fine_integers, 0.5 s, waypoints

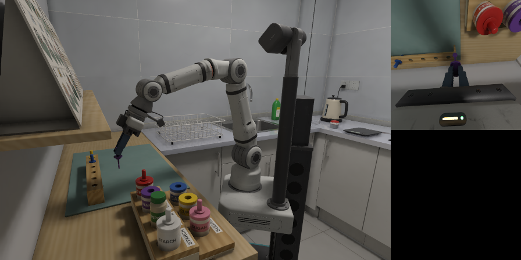R 484 411 187, 39 31 -87, -62 79 0, 11. Base. Camera 84 1053 435, 20 -95 -24, -98 -21 0
48362,41121,18722,-8601,24921,2315,1119,0,0,0

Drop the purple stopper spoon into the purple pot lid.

33946,49759,18956,-8628,24950,2365,12,7,2,0
